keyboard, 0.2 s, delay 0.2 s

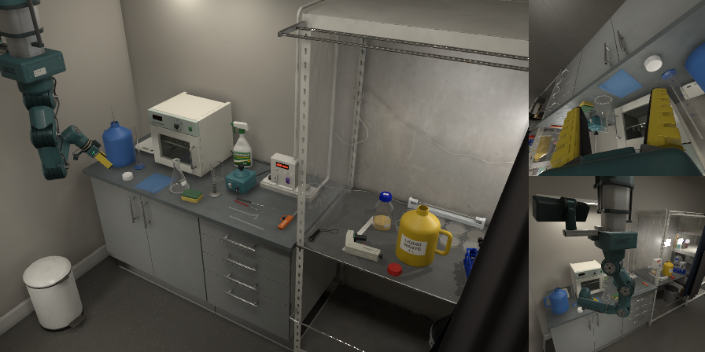R -805 1176 2116, 51 82 26, -51 4 86, 92. Base. Camera 1369, -1 51 86, 100 1 0

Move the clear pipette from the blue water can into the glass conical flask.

B 19 0 0.0
